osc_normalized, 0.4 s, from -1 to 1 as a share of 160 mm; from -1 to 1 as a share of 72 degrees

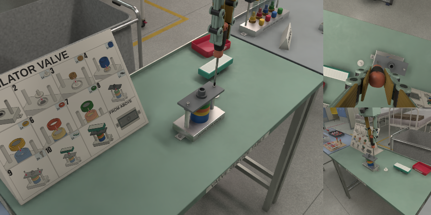R 840 375 287, 0 0 -100, -13 99 0, 31. Camera 379 1066 736, 53 -54 -66, -71 -70 0

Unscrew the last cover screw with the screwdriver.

[-0.001, 0.001, 0.056, 0.000, 0.002, -0.078, 1.00]
